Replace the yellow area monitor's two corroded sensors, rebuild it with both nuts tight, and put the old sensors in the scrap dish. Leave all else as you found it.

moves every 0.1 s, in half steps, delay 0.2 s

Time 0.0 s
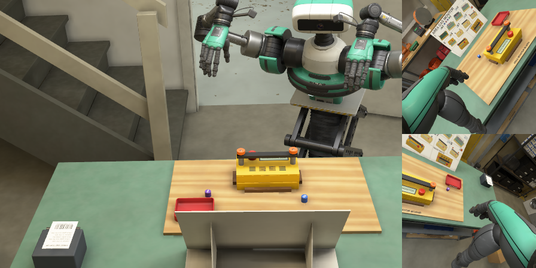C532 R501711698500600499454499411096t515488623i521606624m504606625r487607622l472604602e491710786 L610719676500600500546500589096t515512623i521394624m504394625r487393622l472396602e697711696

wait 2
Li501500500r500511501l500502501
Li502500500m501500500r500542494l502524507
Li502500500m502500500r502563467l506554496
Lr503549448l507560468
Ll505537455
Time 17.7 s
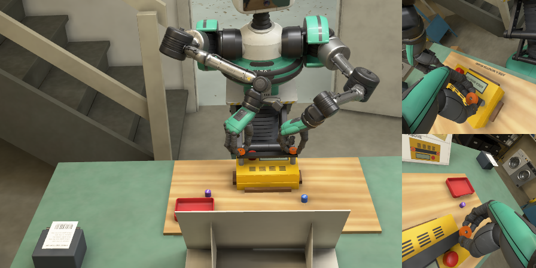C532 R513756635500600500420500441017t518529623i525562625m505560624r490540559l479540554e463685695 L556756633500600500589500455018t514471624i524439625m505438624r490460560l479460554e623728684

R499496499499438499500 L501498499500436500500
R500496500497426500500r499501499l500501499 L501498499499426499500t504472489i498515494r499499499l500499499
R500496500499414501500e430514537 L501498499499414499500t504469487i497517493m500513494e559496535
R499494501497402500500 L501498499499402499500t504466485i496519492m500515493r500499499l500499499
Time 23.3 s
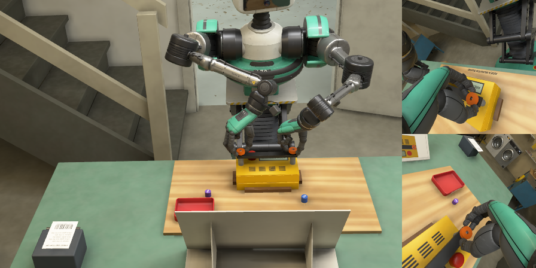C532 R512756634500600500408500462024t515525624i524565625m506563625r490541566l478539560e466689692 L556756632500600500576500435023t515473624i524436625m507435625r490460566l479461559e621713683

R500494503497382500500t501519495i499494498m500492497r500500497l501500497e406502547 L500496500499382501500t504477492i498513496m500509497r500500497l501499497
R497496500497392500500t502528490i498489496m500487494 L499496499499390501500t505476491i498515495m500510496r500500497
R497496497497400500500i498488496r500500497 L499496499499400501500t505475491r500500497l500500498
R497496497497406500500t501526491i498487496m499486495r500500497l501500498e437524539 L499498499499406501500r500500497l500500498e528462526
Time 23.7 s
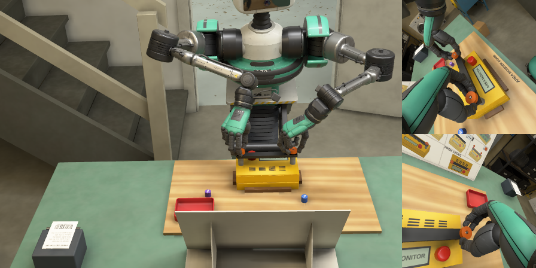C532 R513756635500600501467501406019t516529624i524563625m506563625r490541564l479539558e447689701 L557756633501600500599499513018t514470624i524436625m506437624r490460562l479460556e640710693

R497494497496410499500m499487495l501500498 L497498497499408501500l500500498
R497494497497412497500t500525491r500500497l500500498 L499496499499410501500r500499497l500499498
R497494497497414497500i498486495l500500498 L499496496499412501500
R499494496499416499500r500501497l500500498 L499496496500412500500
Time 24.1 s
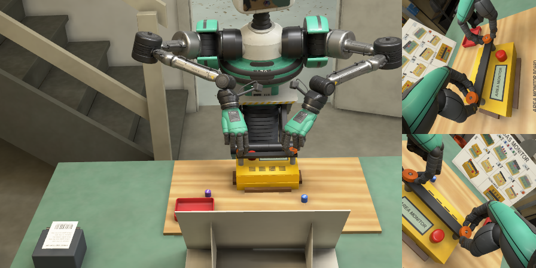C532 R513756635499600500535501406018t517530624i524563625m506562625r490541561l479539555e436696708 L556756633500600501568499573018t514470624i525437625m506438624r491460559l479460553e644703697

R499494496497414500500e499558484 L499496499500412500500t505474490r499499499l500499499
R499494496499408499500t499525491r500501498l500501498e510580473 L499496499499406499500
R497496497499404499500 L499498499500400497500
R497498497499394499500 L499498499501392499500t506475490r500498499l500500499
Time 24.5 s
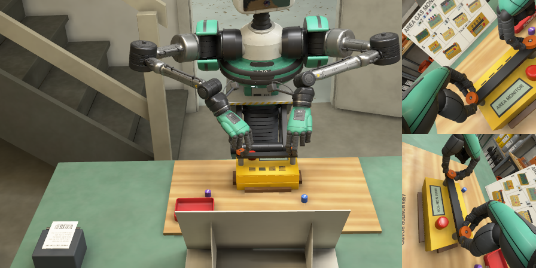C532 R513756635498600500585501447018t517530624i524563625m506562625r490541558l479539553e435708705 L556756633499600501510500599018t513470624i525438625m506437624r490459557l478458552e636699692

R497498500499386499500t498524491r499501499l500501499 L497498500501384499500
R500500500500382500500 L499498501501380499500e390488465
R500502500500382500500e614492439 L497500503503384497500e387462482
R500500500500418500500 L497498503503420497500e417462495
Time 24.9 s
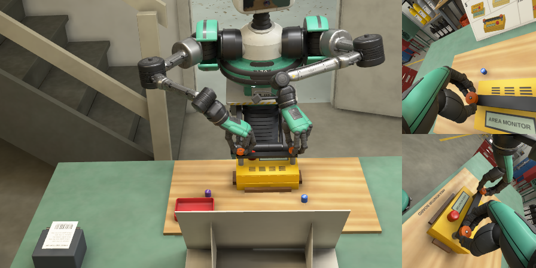C532 R513756635500600499597501524018t517530624i524564625m506563626r490542556l478541551e450714694 L556756632499600500435499576018t513470623i525438625m506437624r490457556l478458551e616697684

R500498500t498522491i498486495r500501500l500501500 L497496500501466499500t508475491
R500498500501494501500
hold
Rt500521493i498489496m499488494 Lt506479493i497512496m500509496
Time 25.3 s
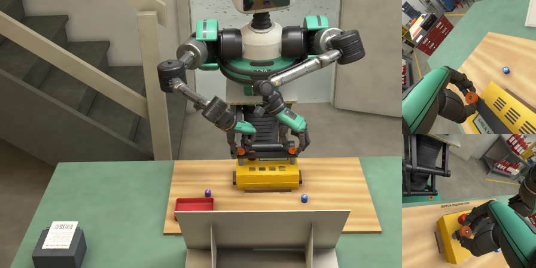C532 R513756635501600499576500565018t516530624i524563625m506563625r490543556l478542551e461713689 L557756632500600499407500538018t513470623i525437625m506437624r490457556l478458551e606692683

Rt500509498i499496499m500495498 L499496501t502491498i499505499m500504499
R500498500500504500500t501500500i500501500m501500500 L499496501501504499500t499500500i501500500m500499500e497484506
R499498499501542501500t500499500i500501500m500501500 L499496501501542499500t500501500i500499500e524468516
R499496499503588500500t500499500i500501500m500501500 L499498499500588500500t500501500i500498500m500498500
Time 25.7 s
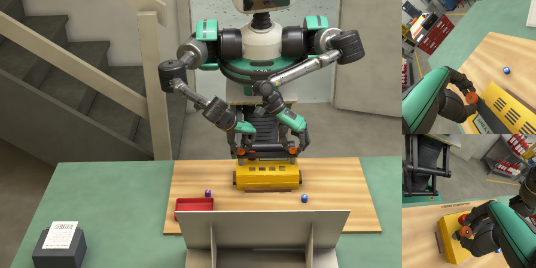C532 R513756635500600500576500565019t516529624i525563625m506563625r490543556l478542551e460713689 L557756632500600500408500538019t513471624i525437626m506436625r490457556l478458551e605691683

R497496500503614497500t499498500i500501500m500501500 L500498500500612500500t500501500i500498500m500498500
R497496500503620497500t500496500i499503500m500503500e402486565 L500498500500618500500t500503500i500496500m500497500
R499496499503614497500t500497500 L501498499500612500500t500503499
R500496500500604497500m500502499 L503500500500602500500
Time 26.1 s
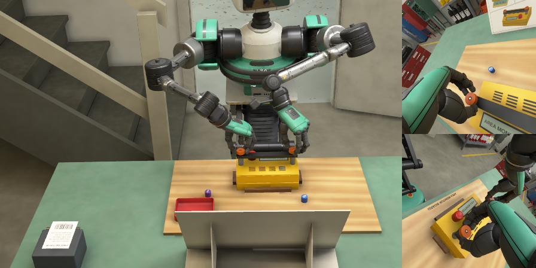C532 R513756635499600500600501507024t516527624i525567625m506566626r490543556l478542551e442712699 L556756632500600500449500586024t513473624i525434626m506433625r490457556l478458551e623688689

R501498501500596497500 L503500500500596500500t500501500i500499500r500501502l500501501e573522535
R501500501500592497500m500501500r500500503l501498503 L503500500500592500500t501500501i499499500r500504504l501502505
R501500501501588499500m500501500r500498506l501497505 L501500501501590501500r500501505l500501504
R501498501501586499500t499499500r500496505l500499503 L501500499501588501500t502500501r500501503l501502504
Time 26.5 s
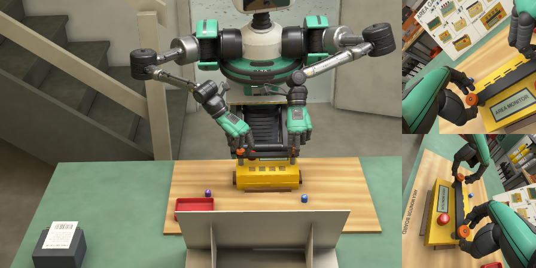C532 R513756634499600500577501436029t516525624i524569625m506568625r490543556l478542551e434705708 L556756633501600500522500597030t513476624i525431626m506432625r490458557l478459551e638693696

R501500501501586499500r500498505l501498503 L501500499501586501500t501500500m500499500r500499504l501501504
R501502501503586500500r500500504l501499503 L501500499501586501500l501501504
R500502500503592500500 L500500500501592501500r500500503e496568482
R500502500501598501500r500500502 L501502501501598501500r500500502
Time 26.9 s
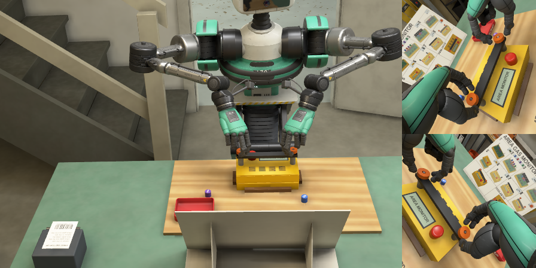C532 R513755635501600500523500403030t515524624i524569625m506569625r490540563l479539556e437701705 L556756633501600500577499564030t515476624i524431626m506431625r490459563l479461557e643701696

R501502499503604503500l500500501e580480450 L501504501504604501500
R501502501504612501500l500500501 L500500500504612501500r500501501
R499502501504618501500e597496450 L499500501501618501500r500501501
R500504503506620500500e605484459 L497502503501620501500
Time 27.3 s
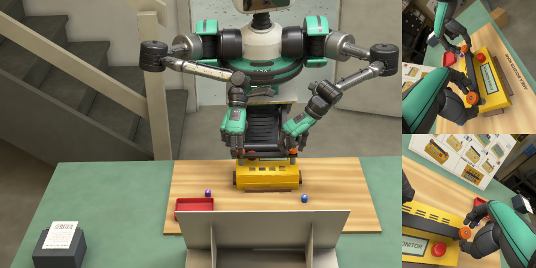C532 R513755634501600500451500413030t515524624i524569625m506569625r490540566l479538559e452697695 L557756632501600500600499496030t515476624i524431626m506431625r490459565l479461559e633711688

R503500503504598501500e594470476 L496500504503598500500
R503496503503552503500 L497498506503552500500
hold
hold
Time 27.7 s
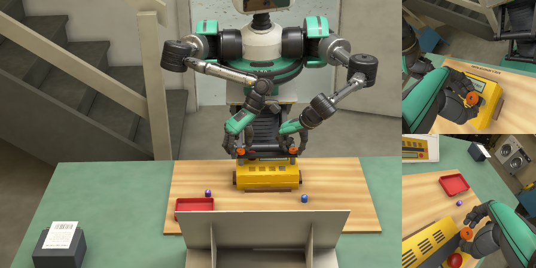C532 R513756634501600499405500470030t515524624i524569625m506569625r490540566l479539559e469693690 L556756632499600500570500428030t515476624i524431626m506431625r490460566l479461559e615713681

hold
Rt500504500i500495500m500495500e504486504 L501500499t500496500i500506499m500504500
R500500500500498500500 L501500499501498499500i500506499
Ri500495500m500495500e506486503 L500500500t500496500i500505500m500504500
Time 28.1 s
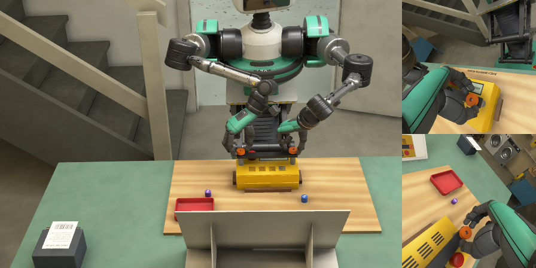C532 R513755635500600500404500472030t515524624i524569625m506569625r490540566l479539559e469694690 L556756633500600500568500427030t515476624i524431626m506431625r490460566l479461559e615713681

R500498503500490500500i499499500m500499500 L499500501500490500500t500501500i500503500m500504500
R499498501500448500500t501512497i499495498m500496498r500500498l500501499e464480518 L500500500499448499500t501495499i499501500m500501500
R499498501499406501500t502522493i498490496m499491495r500500497l501501498 L501500499499404499500t502484496i499505498m500505498r500500498l500499498
R499496501497386500500t503526491i498488496m499489495r500500497l501501497 L503498500499384499500t503475492i498510497m500509496r500500497l501500497e610494549
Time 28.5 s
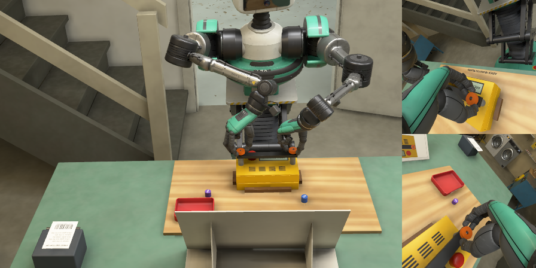C532 R513756634500600500407500464023t515527624i524564625m506565625r490540566l479539559e467689692 L556756632500600500574500433023t515474624i524437625m506436625r490460566l479461559e620713682

R499494501497382500500t502525491r500500497 L500496500499382501500t504474491i498513496m500512495r500500497l501500497
R497494500497388500500t501525491i499487496m500489496r500500497l500500498 L497496500499388501500t504477491i498514495r500500497l501500497e577474550
R497494500497398500500r500500497l500500498 L499496499499398501500t504475491i497515495m499513495r500500497
R496492499496404499500t500524491r500500497l500501498 L499496499499404501500r500500497l500500498
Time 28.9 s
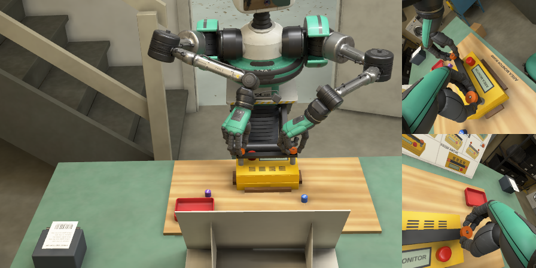C532 R513756635500600501463501407018t517530623i523563625m505563624r490540562l479540556e448690701 L557756632502600500600498509018t514470624i524436625m506436625r490460563l479461556e639710692

R497492497496408499500e446524536 L499496499499408501500r500500497l500500498e518458521
R497492497496412499500m500488495r500501497l500501498e460524528 L499496499499410501500
R497492497496414499500e474526517 L500496497497412500500e487476496
R497492497497414497500 L500496497497412500500t503473490m500511495r499499498l500499499
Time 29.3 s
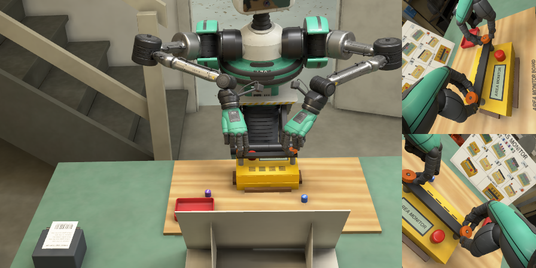C532 R513756635499600501532501405018t516530624i525563625m506563625r490540559l479541553e436696708 L556756633501600501570499571018t515470624i523437625m505438625r491460559l479461553e643702697

R499492496499414499500t499523491r500501499l500501498 L500498500499412501500
R499492496499410499500e509574475 L500496497500408500500e445476470
R499494499499404499500e523578466 L499496499501402499500r500499499l500499499
R497496500499396499500t500524491r499502499 L500498500501394499500
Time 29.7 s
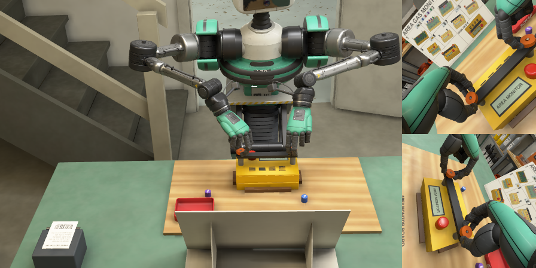C532 R513756635498600501583502444018t516530624i525563625m506563625r490541557l478542551e435706706 L556756633499600500513500599018t514470624i523437625m505438625r490459557l479460552e636698692

R499496499499388499500 L501498501499386499500
R501498501499382499500e593512437 L500498503500380497500t505473490r500498499l500499499e397500461
R501498501499380499500e610492438 L500500503503380497500e389480475
R501496501500410500500 L500498503503410497500e412470491
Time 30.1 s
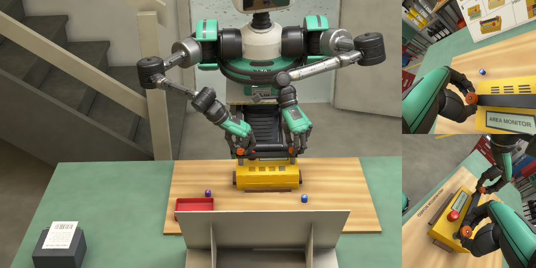C532 R513756635499600500598501519018t515531623i525563625m506564625r490543556l478542550e449714695 L556756632499600500438500579018t513470624i523437625m506438625r490458556l478459551e617697684

R501496501500458500500 L500496503501458499500
hold
hold
Lt505477492i499511496m500510495
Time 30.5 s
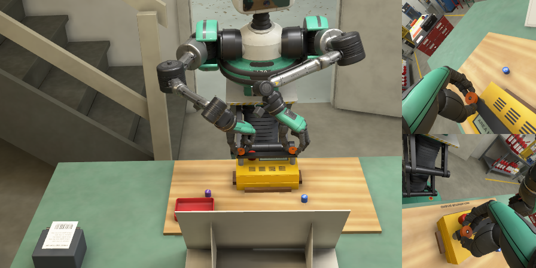C532 R513756635501600500576500565018t515530623i525563625m506563625r490543556l478542550e460713689 L557756632500600500407500538018t513470624i523437625m506437625r490457556l478458550e606693683

hold
hold
R501496501500498500500 L500494503m500510496
hold
hold
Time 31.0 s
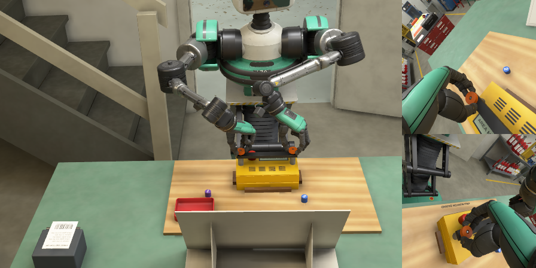C532 R513756635500600500575500566018t515530623i525563625m506563625r490543556l478542550e461713689 L557756632500600500407500538018t514470624i524437625m506437625r490457556l478458550e606693683

R501496501500502500500t500517495i498491497m500491496 Lt503483495i498509497m500508497e494488503
R501496501500510500500t500505499i499497499m500497499 L500494503500508500500t501495499i499503499m500502499e499478507
R500496500500550500500t500499500i500501500m500501500 L500494500500550500500t500501500i500499500m500499500e531468517
R497496500500594500500i500501500m500501500 L500496500500594500500t500501500i500499500
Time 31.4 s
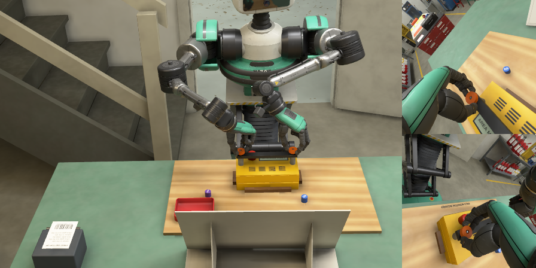C532 R513756635500600501577499563019t515529624i525563625m506564625r490543556l478542550e460713689 L557756632500600500408500540020t514471624i524436625m506436625r490457556l478458550e606691683

R497494500501616499500t500499500i500502500m500502500e395492561 L500496500499616501500t500501500i500498500m500499500
R499494499501620499500t500498500i500502500m500502500 L500496500499618501500t500501500i500498500m500498500
R499496499501610499500t500497500i500503500m500503500 L503498500500610500500t500503500i500497500m500496500
R499500501500600497500 L503502500500600500500t500503499m500497499
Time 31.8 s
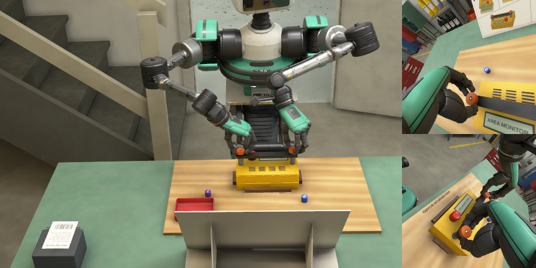C532 R513755635499600500600501491024t515528624i525567625m506566626r490543556l478542550e441711700 L556755633500600501463500593024t514473624i524434625m506434626r490457556l478458550e624688689

R500500500500594497500e467460538 L501502499500594500500r500501501l500501501
R501500501501590499500i499501500r500499502l500499501 L501500499500592500500t500501500i500499500m500499500r500501502l501503503
R500498503501588499500r500498506l501498505 L501500501501590501500r500502506l500501504e544530522
R500500503501588499500t500499501r500499504l501497505e507484496 L503502500501588501500t501500501r500501504l501501503
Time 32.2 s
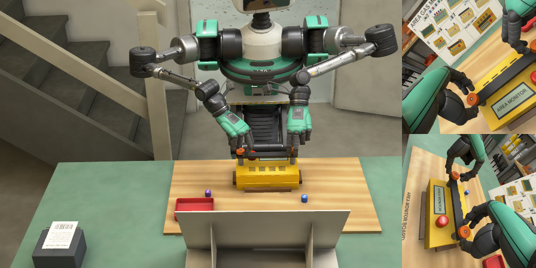C532 R513755635500600501569501428029t515525624i525569626m506569626r490543556l478542551e434704708 L556755633502600500534499594030t514476624i524432625m506431625r490458557l478460552e639694696

R501500501501586499500i499500500r500499506l501499506 L501502499503586503500r500503504l501501505e518534504
R501504499503588500500r500499505 L501502499503586503500r500502503l501501504e506548492
R501498499501592501500r500498503 L500498500501592501500r500501503l500500504e490566479
R501504501503598503500r500500502l500500502 L503506503501596501500
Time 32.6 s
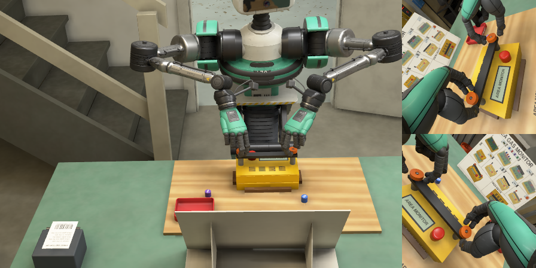C532 R513755635501600500511500401030t514524625i524569626m506569626r490541564l479539558e438699705 L556755632501600500584499555030t515476625i524431625m506431625r490461563l479461557e643701696

R500500500503606503500r500500501 L501500501503604503500r500499502
R500504500504614501500 L499500501504614501500
R500502500504618501500e600500450 L496502501501620501500
R500504503504620501500e605482462 L497502503501620501500r500500501
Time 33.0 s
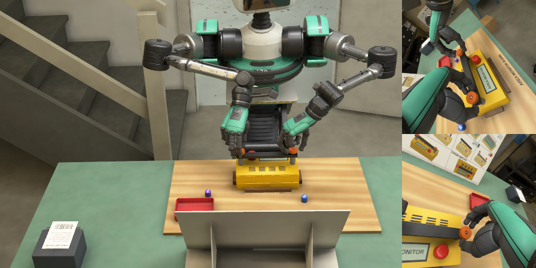C532 R513755634501600500439500421030t514524625i524569625m506569626r490540566l478539559e453697695 L557755633501600500598499481030t515476625i524431625m506431625r490460565l478461559e633712688

R500500503504590501500e587470480 L499500504503590500500
R501496504501542501500 L499498504501542499500
hold
R500498503501502501500
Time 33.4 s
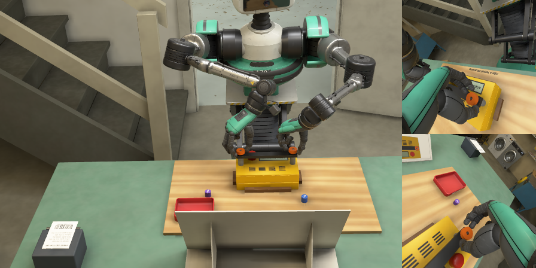C532 R513755634501600499404500472030t514524625i524569625m506569626r490540566l478539559e469693690 L556755633499600500569501427030t515476625i524431625m506431625r490460566l479461559e615713681

hold
R500500500
hold
hold
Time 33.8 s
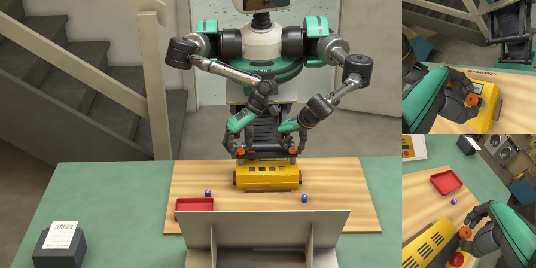C532 R513755634500600500404500473030t514524625i524569625m506569626r490540566l478539559e469693690 L556755633500600500569500427030t515476625i524431625m506431625r490460566l479461559e615713681

hold
L499500499
hold
hold
hold
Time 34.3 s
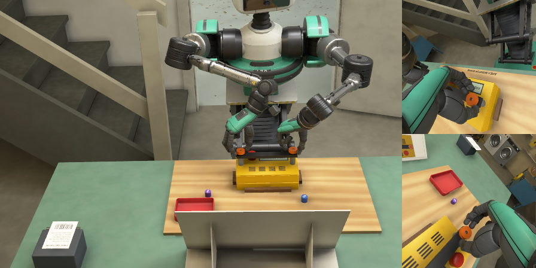C532 R513755635500600500404500473030t514524625i524569625m506569626r490540566l478539559e469693690 L556755633500600500569500427030t515476625i524431625m506431625r490460566l479461559e615713681

R499498501500498500500t501505500i500496500m500496500 Lt500496500i499503500m500503500
Rt501507500i500495500m500494500 Lt500494500i499505500m500505500
R500500500500498500500i500494500m500494500 L500500500500498500500t500494500i500505500
R500500500500490500500t500504499i500499500m500499499 L500500500500490500500t500499499i500504500m501505500
R499500499500448500500t501514495i499495498m500495497r500500499l501500499 L500500500500450500500t501492498i500502499m500502499r500500499
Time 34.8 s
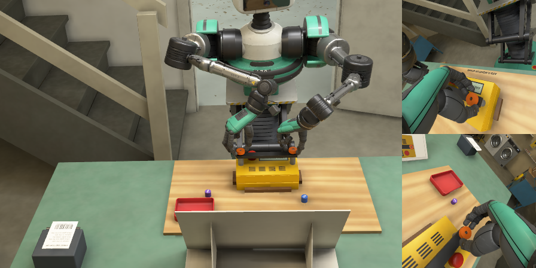C532 R512755635500600500404500472023t515527625i524565626m506565626r490540566l478539559e469693690 L556755633500600500569500427024t515473625i523435625m506434625r490460566l479461559e615713681

R499498499497406500500t502524491i499490496m500491495r500500497l501500497e428482532 L500500500499406499500t502481494i499507498m500506497r500500497l500500498e600498536
R497496500497386500500t503528489i498488496m500489495 L500498500499384499500t503471490i498511496m499511495l501500497
R497494500497382500500r500500497l501500497e403498550 L500496500499380501500i498513496m499512495r500500497
R497494500497388500500m499488495r500500497 L499496499500388503500t504474490i498514495m500513494r500500497l501499497
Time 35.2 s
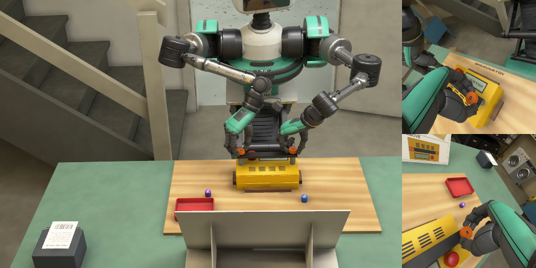C532 R513756635500600501427500431018t515530624i524563625m506563624r490540564l479539557e456691695 L557756632502600500594498466019t514470624i524436625m506436625r490460564l478461558e631713687

R497494500497398500500t502527490i499488496l500500498 L499496499499398501500r500500497e550462540
R496494499496404499500r500500497l500500498 L499496499499404501500t505474490r500500497l500500498
R496492499496406499500 L499496499499406501500m499512495r500500497l500500498
R497494497496408499500t500526490i497487495r500501497l500501498 L499496499499406501500
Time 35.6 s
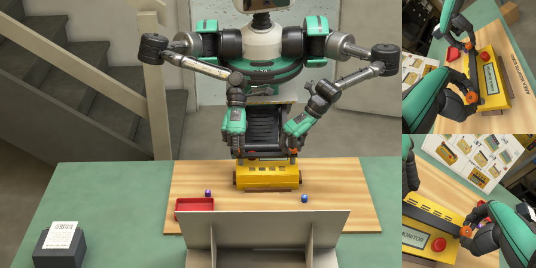C532 R513756635499600501499501400018t517531624i524564625m506563624r490540561l479540555e440694705 L557756633502600501590498544018t514469624i525437625m507436624r490460560l479460555e643706696

R497492497496410499500e472526517 L500496497497408500500r500499498l500499498
R497492497496412499500e487530504 L500496497497410500500
R499492496497410497500i498486495r500501499l500501499e499552487 L499496499500408500500
R499492496499406499500e512574475 L499496499500404500500r499499499l500499499
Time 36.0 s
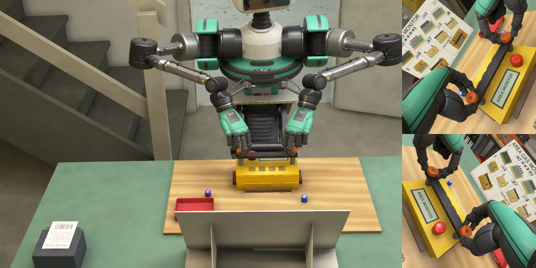C532 R513756635499600501562501421018t517531624i523565625m505564625r490541558l478541552e434701708 L556756633500600500542500591018t515470624i525437625m506437624r491460558l479459552e641700695

R499494499499402499500e532574461 L499498499499400499500
R499496499499394499500t499525490r500501499l500501499 L499498499500392497500
R500498500499386499500 L500498500501384499500t506473490r500498499
R501498501499382499500 L500498500501380499500e393494465
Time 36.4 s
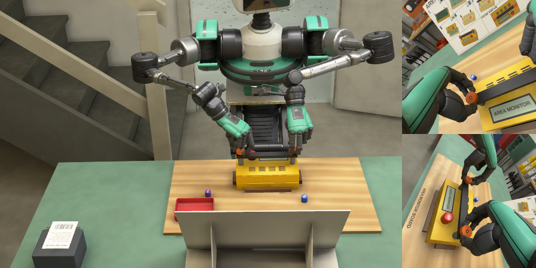C532 R513756635499600500598501481018t516532624i523565625m505564625r490541557l478541552e441714700 L556756633499600500473500596018t514470624i525437625m506437625r490459557l478458551e627696688

R501498501500382500500e610488443 L499500501503382497500e390468479
R501498501500418500500 L499498501503420497500e418468493
R503496503500466500500 L499496501501466499500
hold
